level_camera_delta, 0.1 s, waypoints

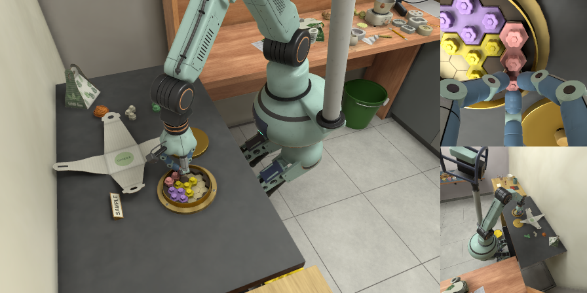R -106 663 568, -1 100 1, -38 -1 93, 10, tips 0 -14 146, 11 6 146, -11 6 146. Base. Camera 706, 0 71 70, 100 0 0

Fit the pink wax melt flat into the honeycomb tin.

R499506500500500500490t500508496i489493493m509492495 B500500500
